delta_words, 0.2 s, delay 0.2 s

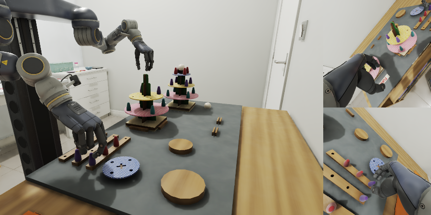R -189 263 462, 0 100 0, 97 0 -26, 23, tips 15 28 125, 24 66 125, 6 66 126, -10 40 66, -22 39 59. L -95 106 1023, 0 100 0, -74 0 68, 52, tips 15 -13 125, 23 -80 126, 6 -81 126, -10 -40 66, -21 -39 60. Base. Camera 326, 0 30 95, 100 0 0

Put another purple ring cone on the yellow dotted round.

R down 21 tipaway 0 close 15t500509500i500493500m500491500r500500499l500500499 L right 0 open 1t500500500i500500500m500500500r500500500l500500500 B500500500
